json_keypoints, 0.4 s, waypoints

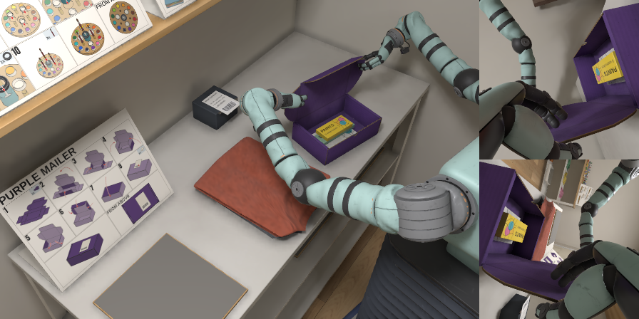R 614 -288 192, 62 54 -56, -60 79 10, 32, tips 12 17 105, 18 61 105, 3 62 105. L 629 27 191, 56 -61 -56, 68 72 -10, 31, tips 12 -18 104, 18 -61 105, 3 -61 105. Base. Camera -156 894 1140, 53 -44 -72, -64 -76 0
{"right": {"points": [539.2, -353.1, 259.7, 629.6, -308.6, 189.5, 598.6, -267.4, 194.8], "thumb": [12.3, 17.0, 104.6], "index": [17.7, 61.4, 105.3], "middle": [3.2, 61.5, 105.2]}, "left": {"points": [562.1, 99.9, 258.9, 646.7, 45.6, 188.6, 612.1, 8.8, 193.7], "thumb": [12.4, -17.9, 104.2], "index": [18.1, -61.5, 105.1], "middle": [3.1, -61.2, 104.8]}, "base": [0.0, 0.0, 0.000]}

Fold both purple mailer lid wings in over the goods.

{"right": {"points": [539.5, -347.5, 254.0, 626.0, -298.4, 184.4, 604.3, -269.0, 187.9], "thumb": [13.8, 30.6, 101.4], "index": [17.7, 52.7, 103.2], "middle": [3.2, 56.7, 104.1]}, "left": {"points": [562.9, 94.5, 253.2, 646.3, 39.5, 183.1, 616.0, 6.6, 187.2], "thumb": [12.6, -23.2, 104.1], "index": [17.9, -57.9, 105.1], "middle": [3.0, -59.2, 104.8]}, "base": [0.1, 0.6, 0.000]}
